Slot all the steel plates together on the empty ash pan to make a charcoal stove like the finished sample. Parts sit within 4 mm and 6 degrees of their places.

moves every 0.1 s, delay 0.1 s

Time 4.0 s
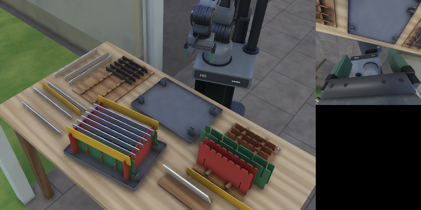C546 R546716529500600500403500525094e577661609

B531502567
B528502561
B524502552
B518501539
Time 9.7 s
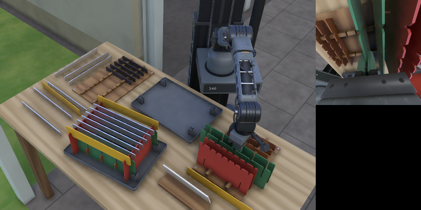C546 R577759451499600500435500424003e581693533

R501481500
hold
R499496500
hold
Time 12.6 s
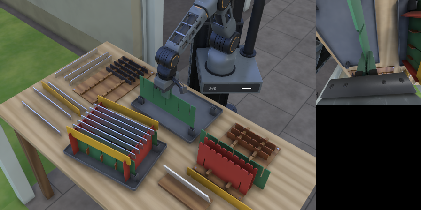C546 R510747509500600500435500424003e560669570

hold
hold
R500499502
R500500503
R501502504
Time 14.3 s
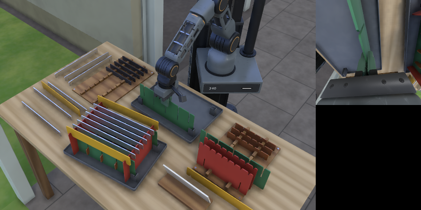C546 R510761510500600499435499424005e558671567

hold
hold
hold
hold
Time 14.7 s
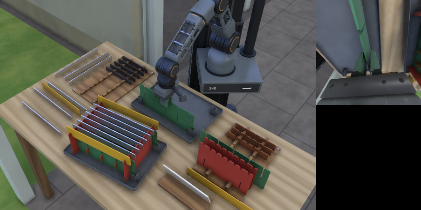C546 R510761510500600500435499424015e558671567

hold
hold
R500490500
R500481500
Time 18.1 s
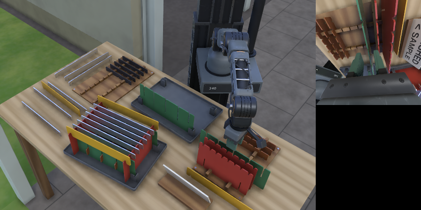C546 R571750445500600500435500424024e578699530

R501517500
R500517500
R500516500
R500513500
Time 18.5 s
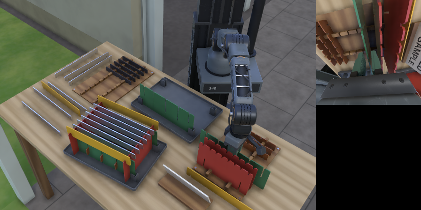C546 R572758445500600500435500424018e578700529

R500508501
hold
hold
R500499500500500500482
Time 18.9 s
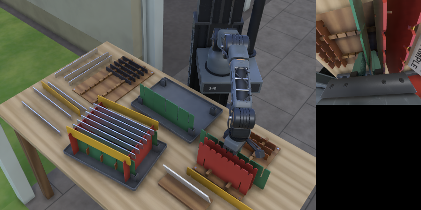C546 R572762445500600500435500424018e578701529

hold
R500500500
hold
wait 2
R500499500
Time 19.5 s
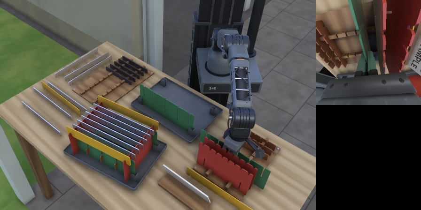C546 R572762445500600500435500424003e578701529

R500493500
R500485500
R501478500
R501476500
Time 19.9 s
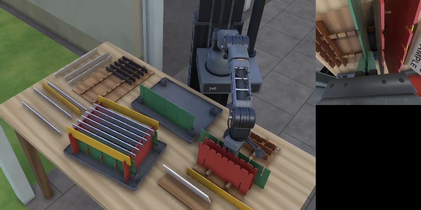C546 R572760445500600500435500424003e578701529

R500482500
hold
hold
hold
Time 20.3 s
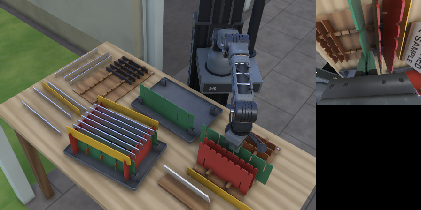C546 R572753445500600500435500424003e578700529

R500488501
R499477502
R498462505
R496454511
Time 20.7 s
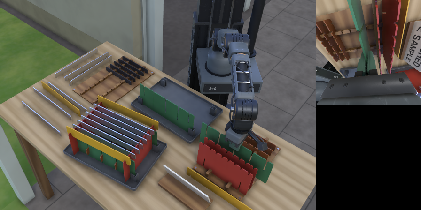C546 R572750445500600500435500424003e578699529

R492451520
R488455529
R485463538
R484471545
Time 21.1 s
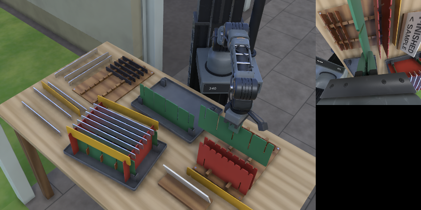C546 R569731453500600500436500424003e577689537

R482480549
R481487551
R481493551
R481496552
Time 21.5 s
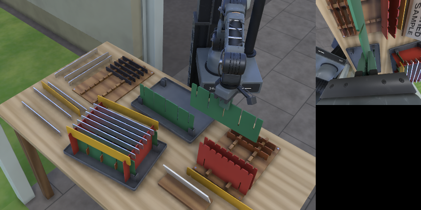C546 R561723473500600499435500424003e576672557

R481497552
R480497552
R480497552
R480498552
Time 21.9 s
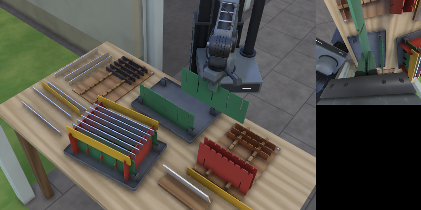C546 R553722495500600499435499424003e576664576

R480500552
R481503551
R481508550
R481514549
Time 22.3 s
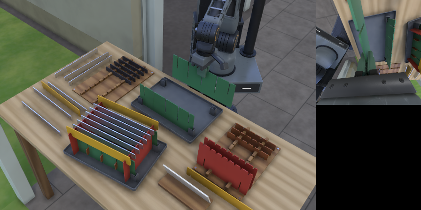C546 R545724517500600499436499424003e580661593

R483523544501501500500
R486531537
R491537526
R494536516
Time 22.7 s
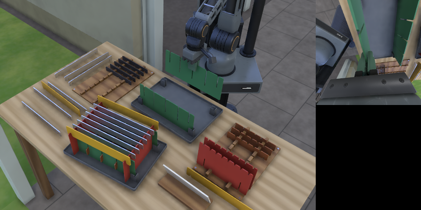C546 R538734536500600499435500424003e586661602

R497528508
R499518503
R500507501
R500500500
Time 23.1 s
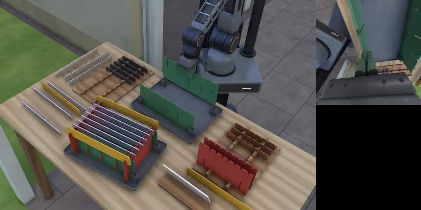C546 R537747540500600500435500424003e584661600

hold
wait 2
R499502500
R498506500500499500500
R499507500
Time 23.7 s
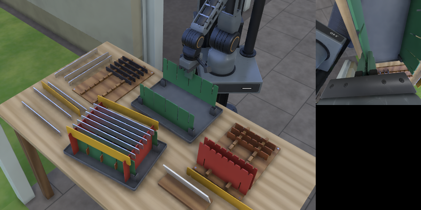C546 R536749540500600500435500424003e584661599

R500507500
R500508500
R500509500
R500513500
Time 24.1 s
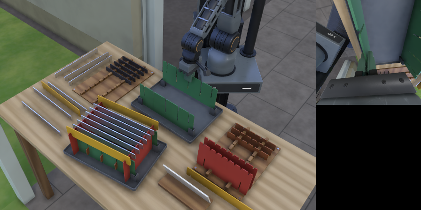C546 R536753540500600501435500424003e582661597

R500516500
R500514500
R500511500499499500512
R500505500
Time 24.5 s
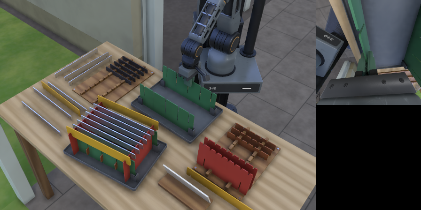C546 R536760540500600500435500424003e579661593

hold
hold
hold
hold
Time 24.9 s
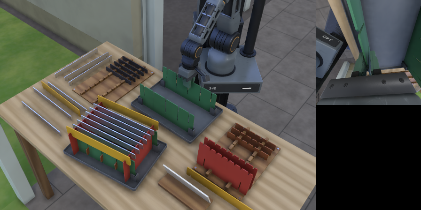C546 R536761540500600499435500424015e579661593

hold
hold
R500499500
R500491500
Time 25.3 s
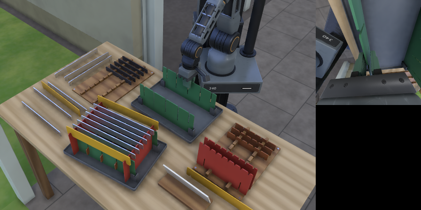C546 R536761540500600499436499423015e579661593

R500481499
R502477498
R506480494500500500521
R517490485
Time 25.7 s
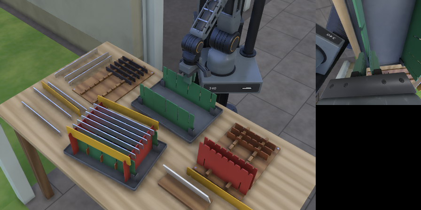C546 R537753540500600499436499423015e582661596

R528501476
R536507469
R540509465
R542509464
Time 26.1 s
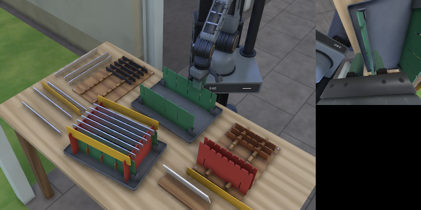C546 R549753529499600500436499423034e581661595

R542510464
R542510464
R542510463
R543510463
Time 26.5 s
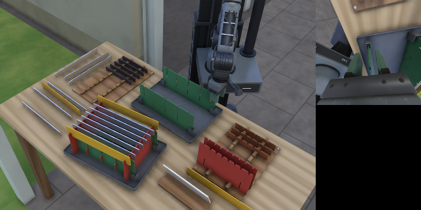C546 R567757513499600500436500423036e580662585

R543511463
R542511463
R541510464
R538509467500501499500
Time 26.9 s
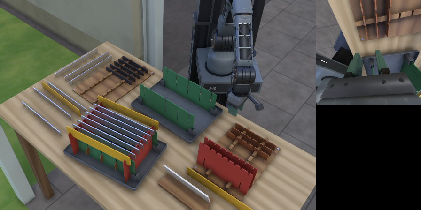C546 R585762498500600500436500423036e583665570

R534508471
R525507478
R516505486
R508502493
